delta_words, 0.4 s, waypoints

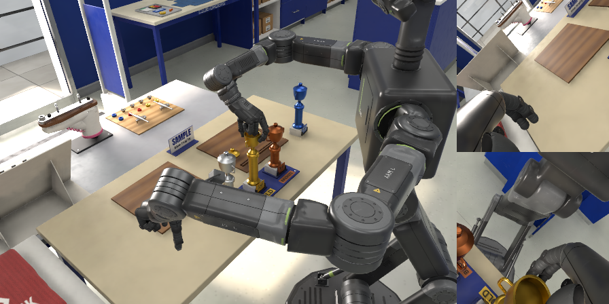R 40 690 1067, 0 100 0, 89 0 -46, 48, tips 15 14 124, 24 77 125, 6 77 125, -10 40 65, -21 39 59. L -167 630 593, 0 100 -1, 58 0 -82, 65, tips 15 -7 124, 24 -87 126, 6 -87 125, -10 -40 66, -21 -39 60. Base. Camera 926, -3 58 82, 100 6 0

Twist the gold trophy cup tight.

R down 1 cw 36 close 17t502523496i499487498m500488497r500500496l501501496 L right 0 open 1t500500500i500499500m500500500r500500499l501500499 B500500500
